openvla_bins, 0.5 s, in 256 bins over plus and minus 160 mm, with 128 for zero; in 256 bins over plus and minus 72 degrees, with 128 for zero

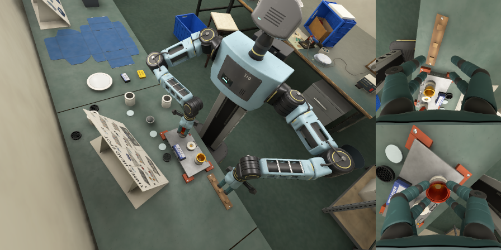R -19 27 1002, -19 51 84, 39 -74 55, 29, tips 19 -23 130, 19 22 130, -19 22 130, -19 -23 131. L 174 262 825, -20 51 84, -68 54 -49, 46, tips 19 31 131, 19 -31 131, -19 -32 131, -19 31 131. Base. Camera 944, 19 -51 -84

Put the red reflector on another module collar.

128 128 128 128 128 128 97 128 117 129 128 142 130 128 141 129 128 114 129 128 128 128 128 128 128 105 128 128 128 128 128 128 128 128 128 128 128 128 128 128 128
